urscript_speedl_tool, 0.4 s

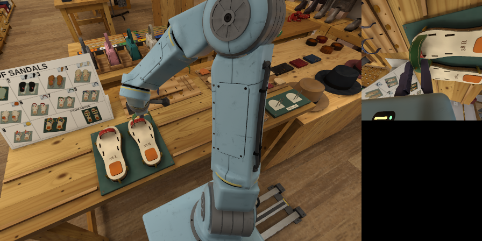R -154 501 450, -14 94 31, 39 34 -86, 18. Base. Camera 626, 0 77 64, 100 0 0

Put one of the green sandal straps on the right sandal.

speedl(in_tool([-0.031, 0.044, 0.057, 0.01, -0.01, -0.02]), a=5)
rq_move(255)
set_base([0.000, 0.000, 0.000])
